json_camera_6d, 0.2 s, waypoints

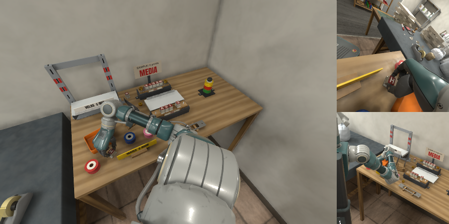R -273 190 665, -1 69 72, -45 65 -62, 10, tips 15 29 124, 15 63 125, 7 44 70, -10 40 62, -21 39 56. Base. Head -72 47. Camera 1445, 0 -68 -73
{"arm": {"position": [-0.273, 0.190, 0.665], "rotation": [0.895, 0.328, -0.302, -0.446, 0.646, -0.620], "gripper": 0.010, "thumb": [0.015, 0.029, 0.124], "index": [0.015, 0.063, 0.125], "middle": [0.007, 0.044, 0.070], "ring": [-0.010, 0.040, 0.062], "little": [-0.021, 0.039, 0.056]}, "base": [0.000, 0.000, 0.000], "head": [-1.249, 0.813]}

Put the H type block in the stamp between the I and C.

{"arm": {"position": [-0.273, 0.190, 0.665], "rotation": [0.895, 0.328, -0.302, -0.446, 0.646, -0.620], "gripper": 0.000, "thumb": [0.016, 0.043, 0.120], "index": [0.017, 0.050, 0.121], "middle": [0.007, 0.044, 0.067], "ring": [-0.010, 0.040, 0.059], "little": [-0.020, 0.040, 0.054]}, "base": [0.000, 0.000, 0.000], "head": [-1.247, 0.813]}
